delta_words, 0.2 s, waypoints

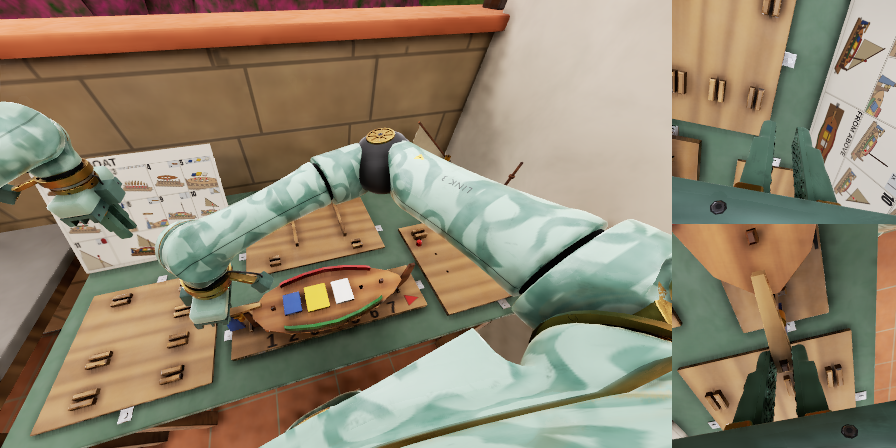R -224 455 164, -17 98 -4, 24 0 -97, 15. L -451 368 310, 0 100 0, -25 0 97, 16. Base. Head -24 49. Camera 568, 0 75 66, 100 0 0

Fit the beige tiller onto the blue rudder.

R down 1 open 13 L right 0 B500500500
